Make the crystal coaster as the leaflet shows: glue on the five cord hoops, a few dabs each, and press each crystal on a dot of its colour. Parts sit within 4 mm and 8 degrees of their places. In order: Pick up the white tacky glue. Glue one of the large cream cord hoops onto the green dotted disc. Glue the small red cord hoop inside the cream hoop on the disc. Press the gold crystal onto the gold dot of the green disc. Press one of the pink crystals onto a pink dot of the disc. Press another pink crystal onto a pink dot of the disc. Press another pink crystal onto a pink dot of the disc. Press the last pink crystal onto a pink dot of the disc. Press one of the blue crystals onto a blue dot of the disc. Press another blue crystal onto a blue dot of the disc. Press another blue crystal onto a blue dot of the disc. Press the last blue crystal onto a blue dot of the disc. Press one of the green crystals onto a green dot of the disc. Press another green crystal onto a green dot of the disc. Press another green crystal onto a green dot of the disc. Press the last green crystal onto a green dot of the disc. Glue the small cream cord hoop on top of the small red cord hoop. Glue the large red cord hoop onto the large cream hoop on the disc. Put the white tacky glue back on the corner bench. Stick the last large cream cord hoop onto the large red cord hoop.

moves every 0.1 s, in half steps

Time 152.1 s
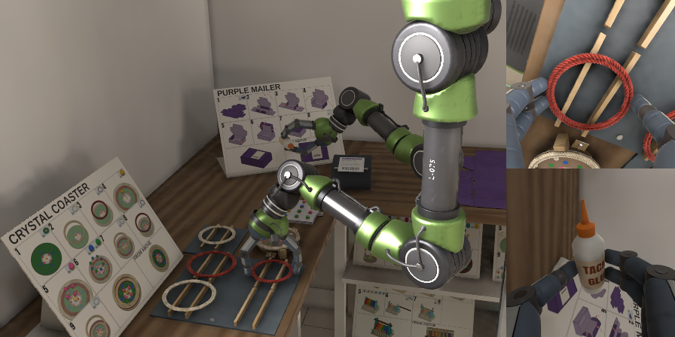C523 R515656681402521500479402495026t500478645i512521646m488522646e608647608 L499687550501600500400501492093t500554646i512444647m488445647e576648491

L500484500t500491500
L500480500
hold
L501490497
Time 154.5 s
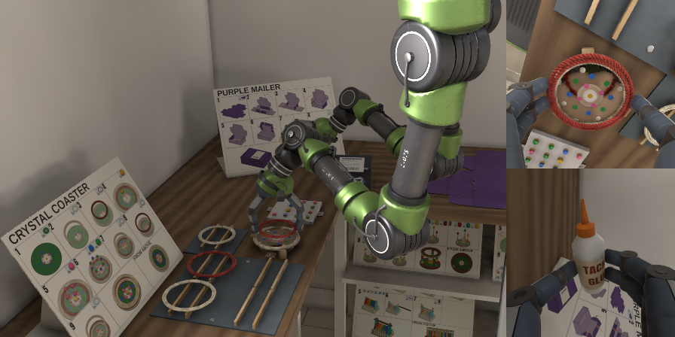C523 R515656681402521500479402495026t500478645i512521646m488522646e608647608 L504677583501600500400501492093t500555645i512445647m488445647e562645513

hold
hold
hold
L498506507
L497514518
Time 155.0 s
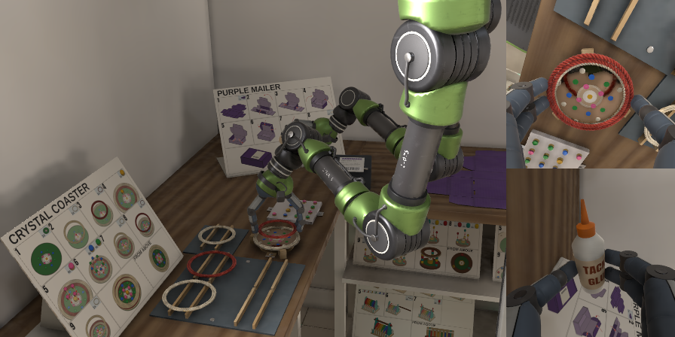C523 R515656681402521500479402495026t500478645i512521646m488522646e608647608 L503677583501600500400501492093t500555645i512445647m488445647e562645513

L498522526502500499500
L498524526
L498522520
L499518509
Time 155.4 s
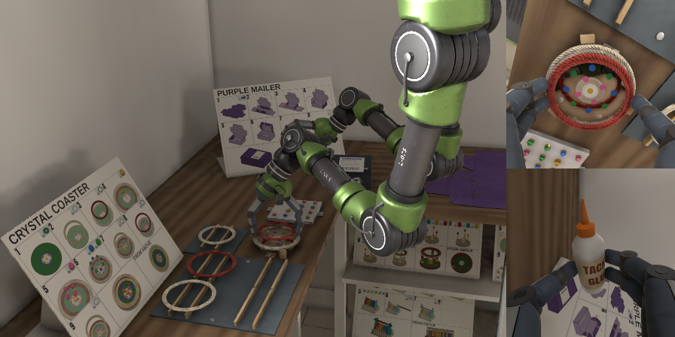C523 R515656681402521500479402495026t500478645i512521646m488522646e608647608 L503681587501600500400501492093t500555645i512445647m488445647e561645515

L501514502
L501510497
hold
hold
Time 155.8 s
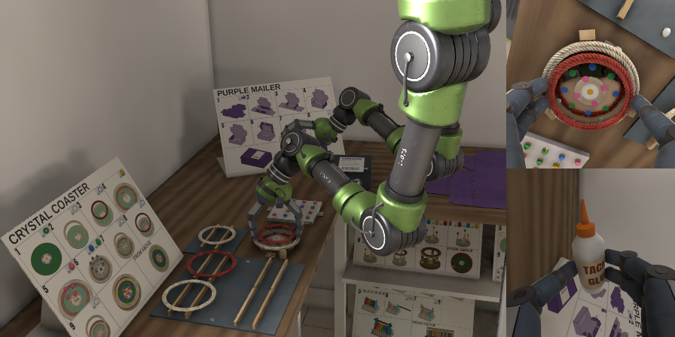C523 R515656681402521500479402495026t500478645i512521646m488522646e608647608 L503683588501600500400501492093t500555645i512445647m488445647e561645515

hold
Lt500492501i500506501m500506501
Lt500497500i500502500m500502500
Lt500501500i500499500m500499500
Lt500502500i500498500m500498500
Lt500503500i500497500m500497500
Lt500504500i500496500m500496500
L499496498t500506500i500496500m500496500
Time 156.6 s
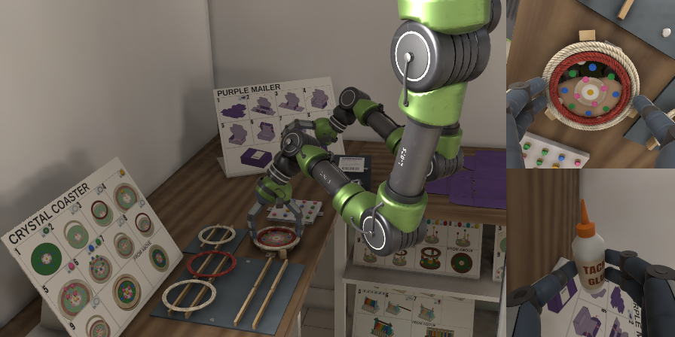C523 R515656681402521500479402495026t500478645i512521646m488522646e608647608 L503683588501600500400501492101t500559645i512441647m488441647e561645515

L499492498
Lt500502500i500499500
L501494497
hold
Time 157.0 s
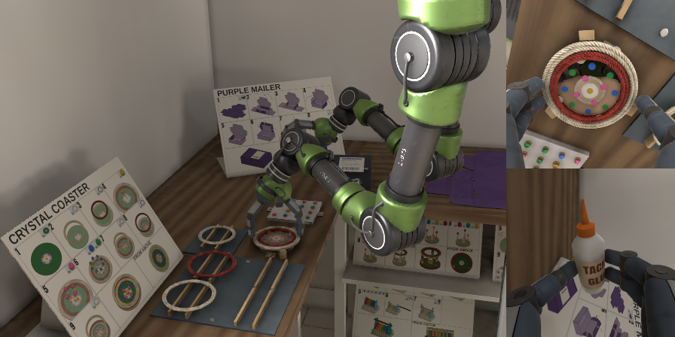C523 R515656681402521500479402495026t500478645i512521646m488522646e608647608 L503683588501600500400501492106t500562645i512439647m488439647e561645515

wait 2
Lt500491500i500508500m500508500
L504500499499500498500t500487500i500511500m500511500
Lt500487500i500511500m500511500
Lt500499500i500501500m500501500
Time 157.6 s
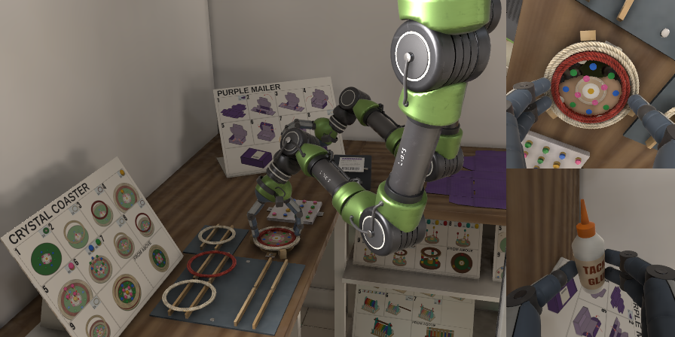C523 R515656681402521500479402495026t500478645i512521646m488522646e608647608 L503683588502600500400502492085t500551645i512449647m488449647e561645516

L501498497t500495500i500504500m500504500
Lt500497500
Li500504500
Li500501500m500501500
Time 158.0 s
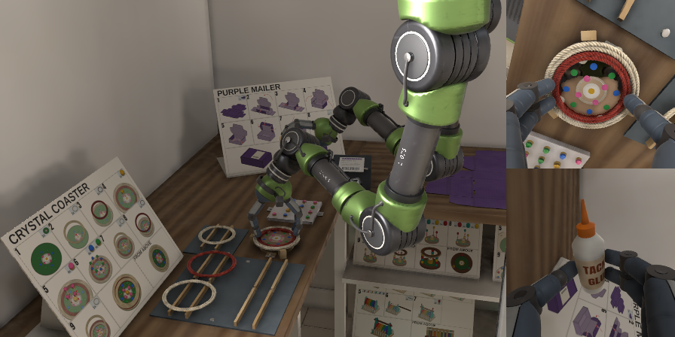C523 R515656681402521500479402495026t500478645i512521646m488522646e608647608 L503682588502600500400502492078t500547645i512452647m488452647e561645516

Lt500495500i500503500m500503500
Lt500499500
L501502497t500497500
L501506497t500502500m500501500
L501510497
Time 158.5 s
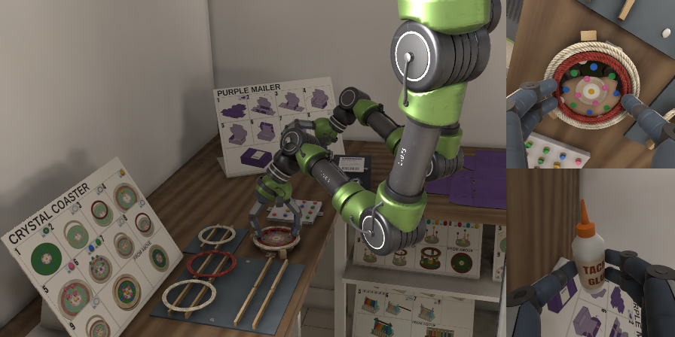C523 R515656681402521500479402495026t500478645i512521646m488522646e608647608 L503683588502600500400502492073t500545645i512454647m488454647e561645516

L501510497
L501510497
Lt500502500
hold
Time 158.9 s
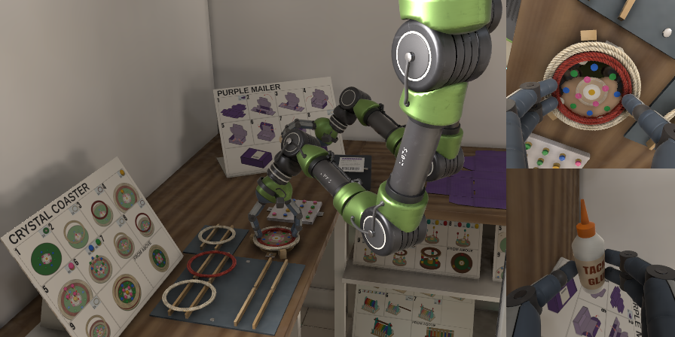C523 R515656681402521500479402495026t500478645i512521646m488522646e608647608 L503683588501600500400501492074t500545645i512454647m488454647e561645515

Lt500502501
L501502497t500503501
L501496497499504498500
L501490497499516498500
L499482496500530500500
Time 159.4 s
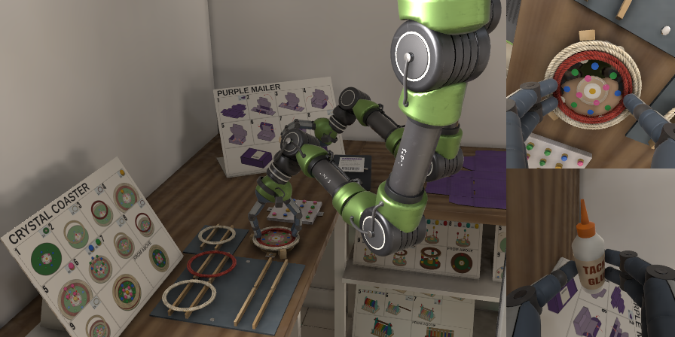C523 R515656681402521500479402495026t500478645i512521646m488522646e608647608 L503683588502600499400502496076t500548646i512455647m488455647e561645515

L501478496501542502500
L501478497501544502500t500499500
L501484497503532501500
hold
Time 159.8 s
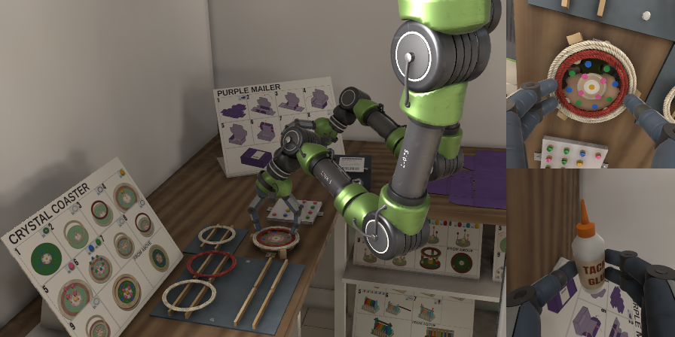C523 R515656681402521500479402495026t500478645i512521646m488522646e608647608 L503679588501600500402501518076t500547646i512455647m488455647e562645513

L501496497500506500500
L502498499500502500500
hold
hold
L506500519500504500500t500493494i500508491m500508491
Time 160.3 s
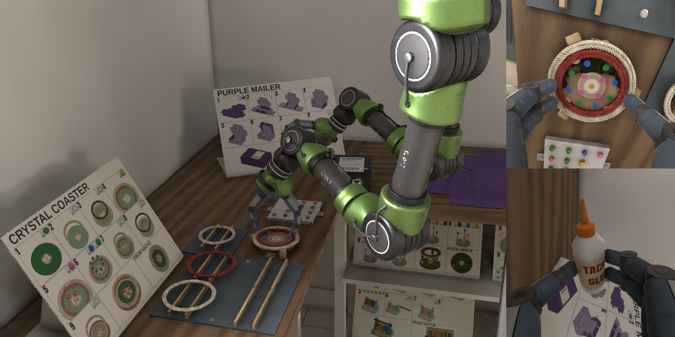C523 R515656681402521500479402495026t500478645i512521646m488522646e608647608 L503679588501600500402501520076t500547646i512455647m488455647e562646512

L511502541500508500500t500489488i500512486m500512486
L517502560500510500500t500487484i500512485m500512485
L517502566500510500500t500489488i500510491m500510491
L517500566502510499500t500489494i500510496m500510496
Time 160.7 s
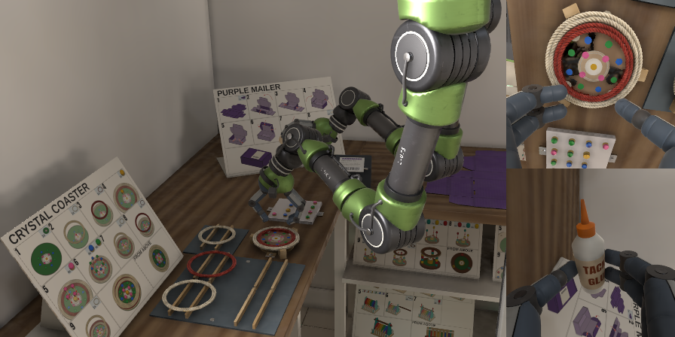C523 R515656681402521500479402495026t500478645i512521646m488522646e608647608 L505680595501600499403501524049t500534633i512468633m488468633e561644518

L517500566503512501500t500490498i500510499m500510499
L519500565503512501500t500488500i500512500m500512500
L519502565501512502500t500490500i500508500m500508500
L517502566500510500500t500497499i500502499m500502499
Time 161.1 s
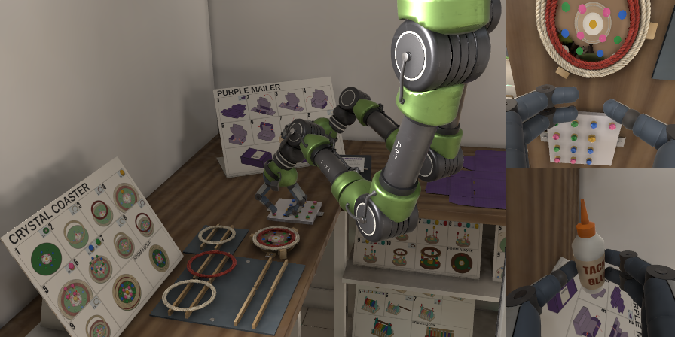C523 R515656681402521500479402495026t500478645i512521646m488522646e608647608 L508680608500600500405500531022t500520630i512481631m488481631e559642525

L516502564500510500500t500497500i500503500m500503500
L515500562502510499500t500499499i500501499m500501499
L517500560502510499500t500496498i500503499m500503499
L515500554502510499500t500499500i500501500m500501500
